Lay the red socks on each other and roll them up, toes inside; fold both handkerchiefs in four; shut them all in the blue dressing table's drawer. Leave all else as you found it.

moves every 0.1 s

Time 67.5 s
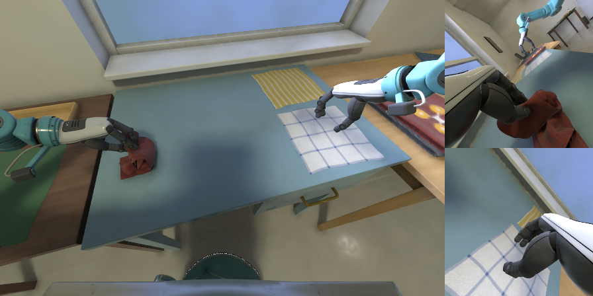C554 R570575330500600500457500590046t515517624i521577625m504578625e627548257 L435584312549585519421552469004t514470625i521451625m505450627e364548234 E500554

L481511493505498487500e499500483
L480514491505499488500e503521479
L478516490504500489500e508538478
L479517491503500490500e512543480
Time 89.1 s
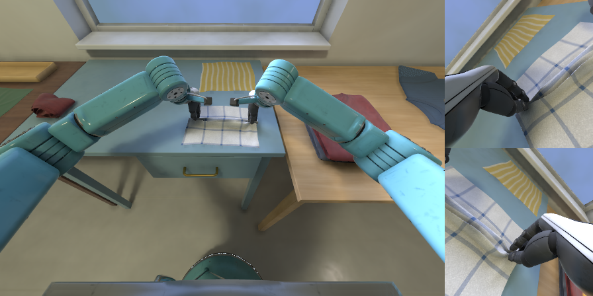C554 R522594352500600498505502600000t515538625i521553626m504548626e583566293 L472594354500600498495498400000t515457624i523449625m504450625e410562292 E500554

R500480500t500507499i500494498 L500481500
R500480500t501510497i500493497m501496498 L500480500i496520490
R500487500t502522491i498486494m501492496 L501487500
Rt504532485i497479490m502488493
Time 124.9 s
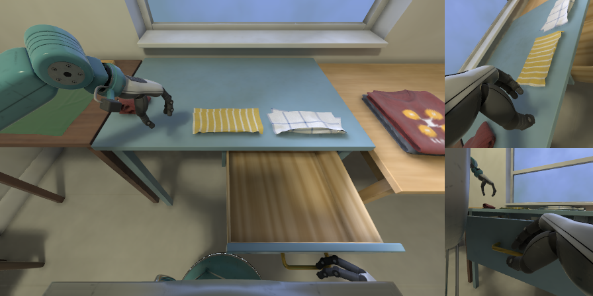C554 R561622242421558520491456589018t515529624i521557623m503567626e581562162 L452576333500600500444500417046t515484624i521423625m504422625e380547274 E500554

R505471503489490509500i500506502m501495499e516495503
R502478504492492507500i500506502e512498503
R501490502496496503500
R500498501
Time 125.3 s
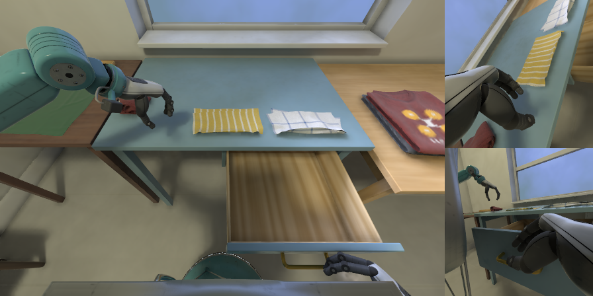C554 R561615242416553507485465592019t515529624i521564625m504564626e586561163 L452577333500600500444500417046t515484624i521423625m504422625e380548274 E500554

Ri500501500
hold
R500496501499499501500t500496501i500505500m500505500
R501485503494495505500t500490501i500510500m500510500e506502503
R502474506490491507500t500485500i500515500m500515499e512504507
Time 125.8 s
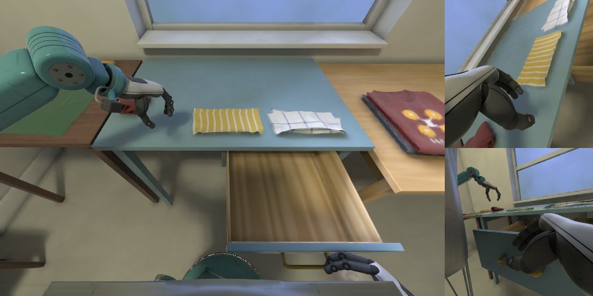C554 R561612243414551503484467593027t515526625i521568625m504568626e588561164 L452577333500600500444500417046t515484624i521423625m504422625e380548274 E500554

R500469511490487506500t500484500i500515500m500515500e516509511
R497470517492486502500e520514516 Le500498500
R493478525496486496500e521521522
R491485531501488490500e526521529
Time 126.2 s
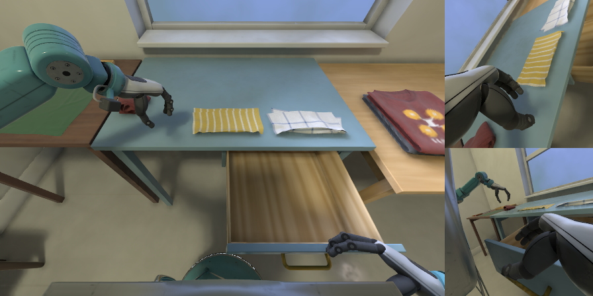C554 R560601248415549481466478591057t515511625i521583625m504583626e595566170 L452576333500600500444500417046t515484624i521423625m504422625e380547274 E500554

R490491533505489487500
R489493533506490486500
R489494532507490486500
R489494532507489486500
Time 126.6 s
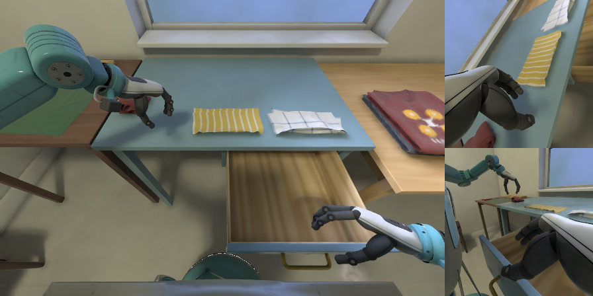C554 R556598262430566472448479583058t515510625i521583625m504583626e609570186 L452576333500600500444500417046t515484624i521423625m504422625e380547274 E500554

R489495532507489486500
R487495532507490486500
R485494534507490487500
R484493534507490488500e532472568
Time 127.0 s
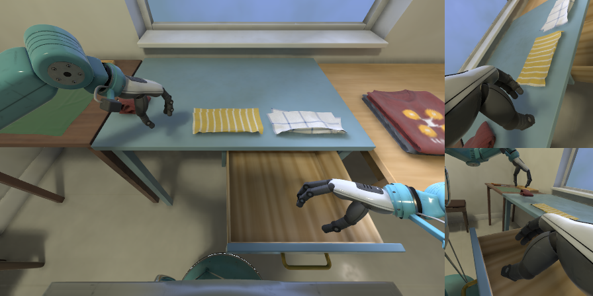C554 R551596275449581470432484571058t515510625i521583625m504583626e624567210 L452576333500600500444500417046t515484624i521423625m504422625e380547274 E500554

R486495529507491492500
R487496523506493495500
R488496520505495497500e504490536
R489496520504495497500e495511530
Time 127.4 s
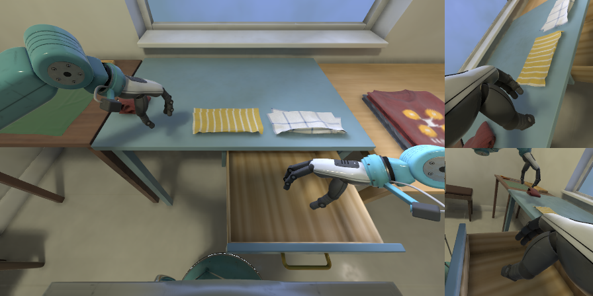C554 R546594286461588472423486562058t515510625i521583625m504583626e631557231 L452576333500600500444500417046t515484624i521423625m504422625e380547274 E500554

R486496524505494496500e484536533
R481495530507491495500e474546543
R477493536508489494500e468539553
R474491541509488493500
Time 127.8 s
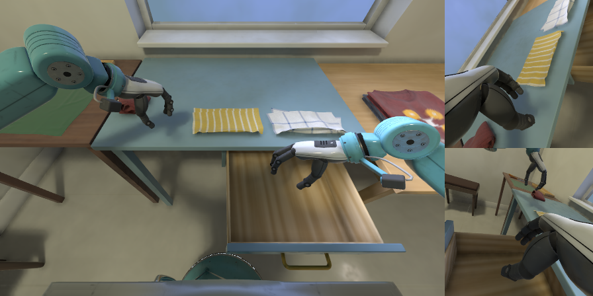C554 R539593298471592475415486550058t515510625i521583625m504583626e621572249 L452576333500600500444500417046t515484624i521423625m504422625e380547274 E500554

R471490544510487492500
R470490546511486492500
R471490547511486492500
R471490546511486492500
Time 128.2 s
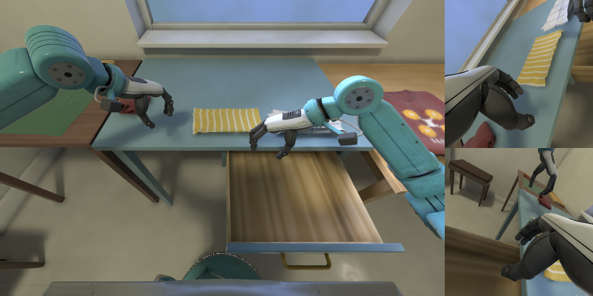C554 R527589317486598484405491531058t515510625i521583625m504583626e603575274 L452577333500600500444500417046t515484624i521423625m504422625e380547274 E500554

R471491546511487493500
R471492546510487493500
R471494546509487493500
R470500545507489495500
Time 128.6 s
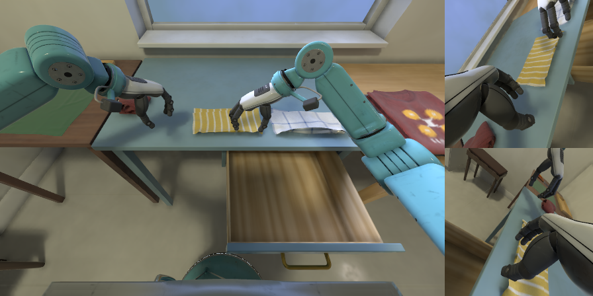C554 R515586336498600496401498510058t515510625i521583625m504583626e585568292 L452577333500600500444500417046t515484624i521423625m504422625e380547274 E500554

R471506543505492497500
R472511541503493499500
R475514538501494499500e457477516
R481521528501496500500e466484510
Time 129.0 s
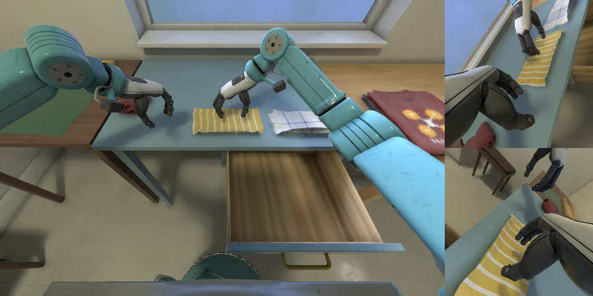C554 R503590353502600499400502499058t515510625i521583625m504583626e565558300 L452576333500600500444500417046t515484624i521423625m504422625e380547274 E500554

R489526517
R496528508501500501500
R499524503
R500515501
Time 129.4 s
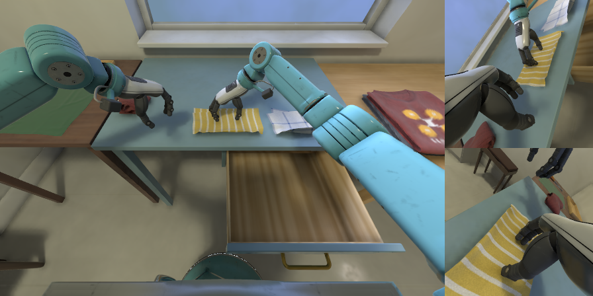C554 R500599357501600500400501497057t515510625i521583625m504582625e558558301 L452576333500600500444500417046t515484624i521423625m504422625e380547274 E500554

hold
Rm500502501
Rm500503501
hold
R502507500t500506500i500495501m500496501
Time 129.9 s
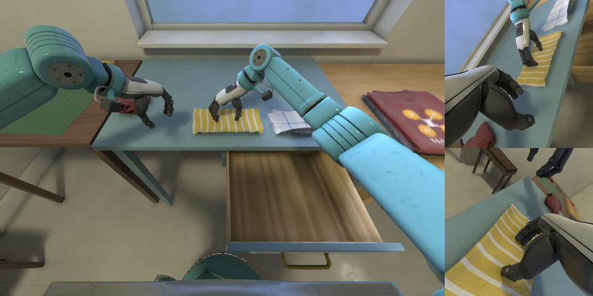C554 R500600358500600501400500497057t515510624i521582625m504582625e558558301 L452576333500600500444500417046t515484624i521423625m504422625e380547274 E500554

R503507500t500505500
R504507500t500505500i500495500m500495500
R506508500t500505500i500495500m500495500
R507508500i500494500m500495500
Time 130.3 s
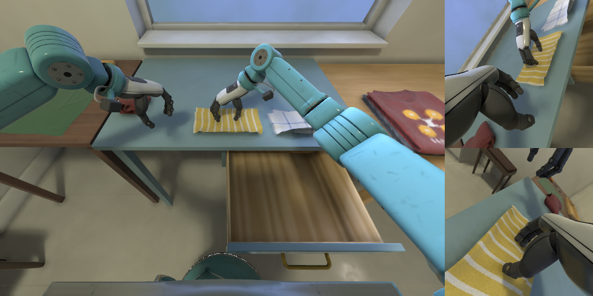C554 R501599358500600501400500497047t515516624i521579626m504577625e559559301 L452576333500600500444500417046t515484624i521423625m504422625e380547274 E500554

R506507500t500504500i500495500m500495500
R506508500t500504500i500495500m500495500
R507508500t500504500i500494500m500495500
R507508500t500504500m500495500
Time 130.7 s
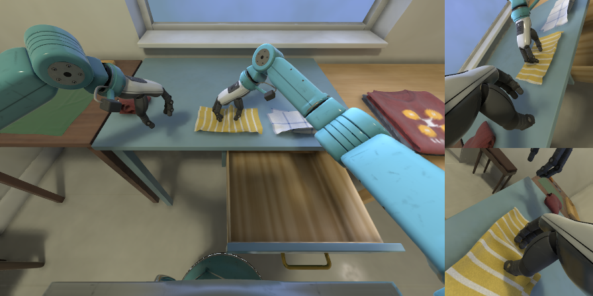C554 R502599358500600501400500497038t515520624i521576626m504571625e560559301 L452576333500600500444500417046t515484624i521423625m504422625e380547274 E500554

R507508500t500504500i500494500m500495500
R506508500t500504500i500494500m500495500
R506508500t500504500i500493500m500495500
R507508500t500504500i500499500m500495500
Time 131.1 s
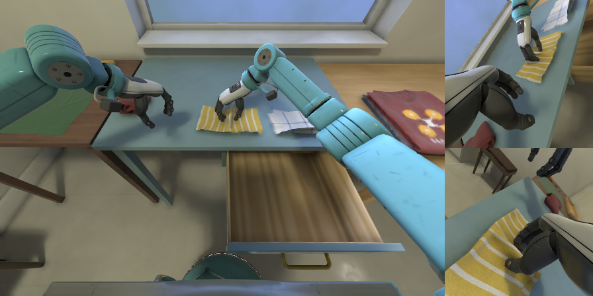C554 R503599358500600501400500497029t516525624i521573626m505565625e561559301 L452576333500600500444500417046t515484624i521423625m504422625e380547274 E500554

R507508500t499504500m500495500
R507508500t499504500m500495500
R506508500t500504500m500495500
R506508500t500504500m500495500
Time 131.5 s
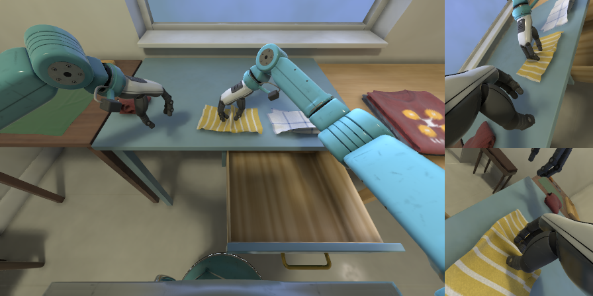C554 R504599358500600501400500497023t516530624i521575626m505561626e562559301 L452576333500600500444500417046t515484624i521423625m504422625e380547274 E500554

R507508500t500504500m500494500
R507508500m500494500
R507508500t499503500m499500500
R506507500t499503500
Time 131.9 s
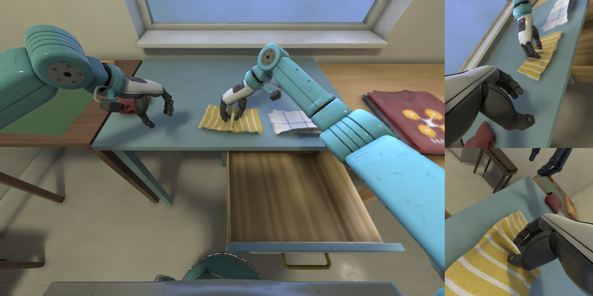C554 R506599358500600501400500497015t515534624i521572626m504558626e563559300 L452576333500600500444500417046t515484624i521423625m504422625e380547274 E500554

R506507500t499503500
R506507500t500503500
Rt500503500
Rt500503500
Rt500503500
